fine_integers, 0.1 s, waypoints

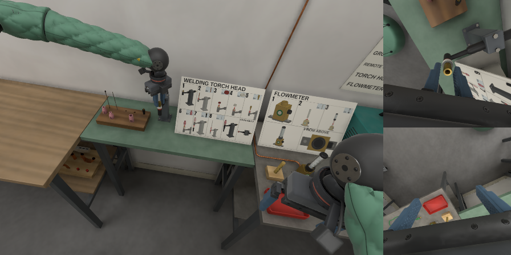R 498 -611 1212, 0 0 -100, 0 100 0, 110. L 856 -83 1055, 0 0 -100, 93 -37 0, 26. Base. Camera 289 -422 1604, 65 19 -73, 38 -92 10
49830,-61065,121206,-7,-31397,-6,11000,85604,-8302,105496,25955,17652,6,2584,0,0,0

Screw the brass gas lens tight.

49839,-61098,121180,-6,-31406,2,11000,85636,-8257,105478,22808,21598,10,0,0,-7,2
